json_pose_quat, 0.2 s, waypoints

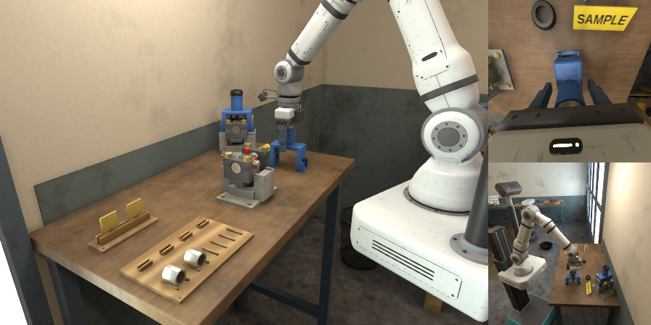R 503 81 79, 0 0 -100, 48 -88 0, 70. Base. Camera -253 770 407, 77 -53 -36, -57 -82 -2
{"arm": {"position": [0.503, 0.081, 0.079], "rotation": [0.001, 0.969, 0.248, -0.001], "gripper": 0.070}, "base": [0.000, 0.000, 0.000]}

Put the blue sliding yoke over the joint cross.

{"arm": {"position": [0.503, 0.081, 0.078], "rotation": [0.001, 0.969, 0.248, 0.000], "gripper": 0.030}}
